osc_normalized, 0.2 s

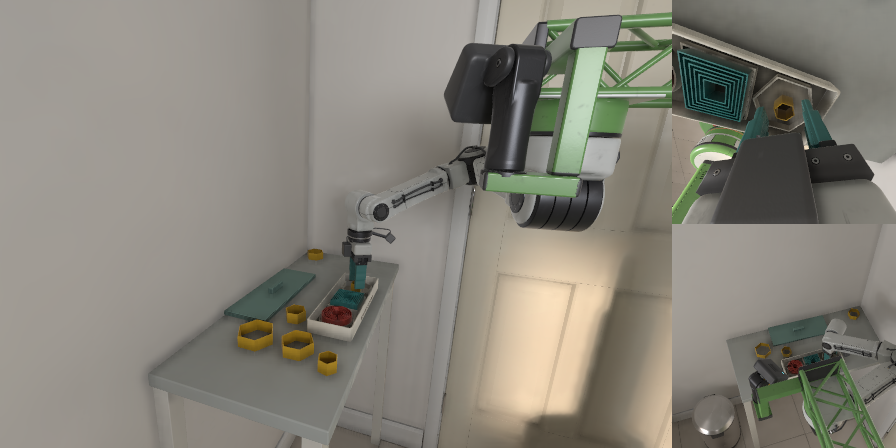R 717 -217 41, 0 0 -100, 50 -87 0, 50. Camera 509 640 434, 30 -92 -25, -95 -32 4

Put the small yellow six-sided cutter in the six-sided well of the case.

[-0.011, 0.118, 0.110, 0.000, -0.003, 0.014, -0.05]
